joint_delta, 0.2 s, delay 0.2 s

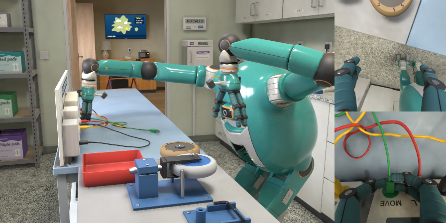R joints 115 54 -73 47 -92 90 120, 707 -299 913, 14 -3 -99, 19 98 -1, 7, tips 0 -14 130, 12 8 130, -12 13 131. L joints 120 99 -62 129 -61 100 -28, 361 278 1004, 0 0 -100, 0 -100 0, 126, tips 0 75 145, 12 -74 147, -12 -74 147. Torso joints 371. Base. Camera 1019 1224 1260, -41 -89 -20, -91 42 -1

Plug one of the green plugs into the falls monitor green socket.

R500501500502500500501502t500498500i500507501m500502499 B500500500
